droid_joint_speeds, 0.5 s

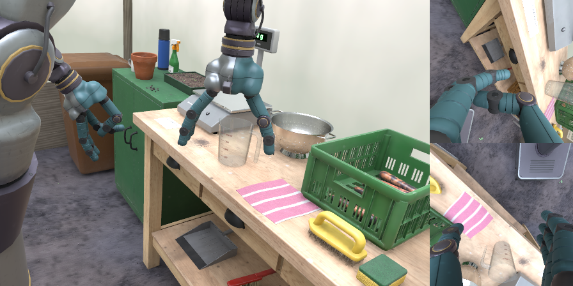R joints 9 20 -19 115 -19 38 -102, 530 -463 342, 0 0 -100, 0 100 0, 202, tips 0 -119 232, 37 116 235, 0 116 235, -37 116 235. L joints 16 57 19 105 1 2 96, 759 -30 194, 33 -53 -78, 21 -77 61, 45, tips 0 -43 180, 37 9 221, 0 -117 235, -37 -117 235. Torso joints 202. Camera -371 -576 724, 90 15 -40, 20 -98 9

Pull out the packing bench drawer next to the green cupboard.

[0.00, 0.00, 0.00, 0.00, 0.00, 0.00, 0.00, 0.00, 0.000, 0.000, 0.000, 0.000, 0.000, 0.000, 0.000, 0.000, 0.000, 0.000, 0.000, 0.000, 0.52, 0.68, 0.39, -0.10, -0.84, -0.45, 0.35, 0.78, 0.000, 0.000, 0.000, 0.000, 0.008, -0.014, 0.000, 0.000, 0.000, 0.000, 0.000, 0.000, -0.002]
